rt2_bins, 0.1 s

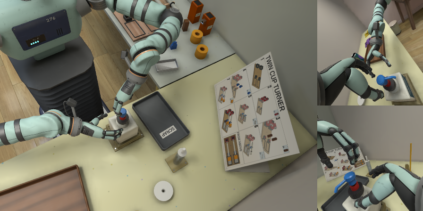R 504 37 177, -13 86 -50, 99 15 0, 70, tips 13 -2 104, 18 81 105, 3 81 105. L 495 94 247, 0 1 -100, -39 92 1, 57, tips 13 -5 105, 18 -74 105, 4 -75 105. Base. Camera 842 -106 973, -33 36 -87, 59 80 10

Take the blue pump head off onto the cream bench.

0 128 128 128 128 128 128 32 128 128 128 128 128 128 128 128 128 129 127 127 128 128 126 72 128 128 128 128 128 128 128 128 128 128 128 128
